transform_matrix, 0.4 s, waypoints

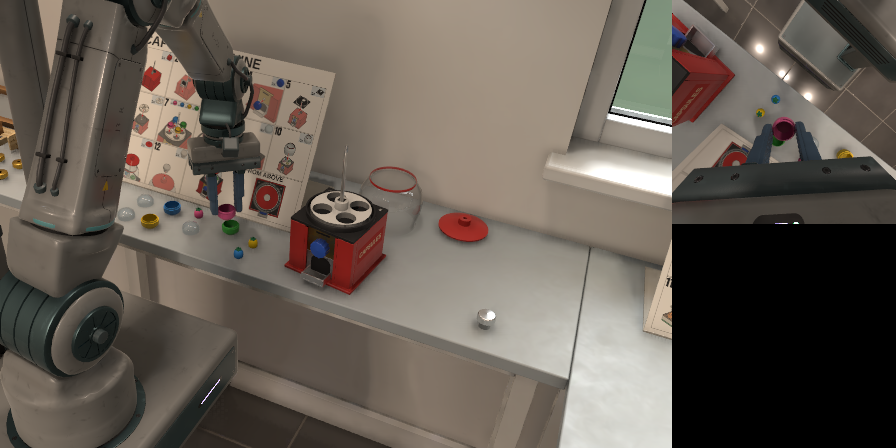R 35 416 91, 5 -6 -100, -73 -68 0, 30. Base. Camera 535 -426 718, -28 78 -56, 92 38 7
matrix: 0.677 -0.734 0.051 0.035 -0.732 -0.679 -0.058 0.416 0.078 0.002 -0.997 0.091; gripper: 0.030
base: 0.000 0.000 0.000

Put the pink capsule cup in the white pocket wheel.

matrix: 0.979 -0.186 0.081 0.108 -0.186 -0.983 -0.011 0.437 0.081 -0.005 -0.997 0.149; gripper: 0.025
